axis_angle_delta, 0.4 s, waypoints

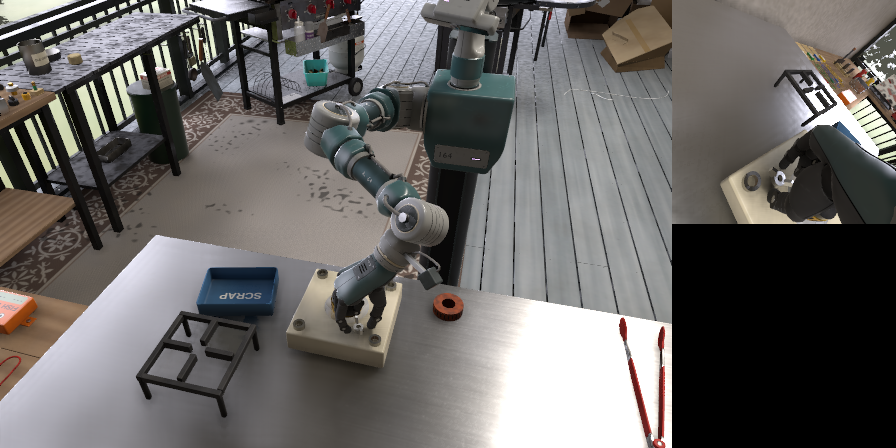R 682 -76 65, 0 0 -100, 50 -87 0, 16, tips 15 25 125, 15 68 126, 7 44 74, -9 41 66, -21 39 59. Base. Camera 1265 81 736, -76 -25 -60, -29 96 -3

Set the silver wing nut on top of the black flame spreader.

position: 0.0 0.0 0.0; rotation: 0.60 0.62 0.50 0.1; gripper: 0.5; thumb: 0.0 0.7 0.0; index: 0.0 -0.8 0.0; middle: 0.0 0.0 0.0; ring: 0.0 0.0 0.0; little: 0.0 0.0 0.1
base: 0.0 0.0 0.0
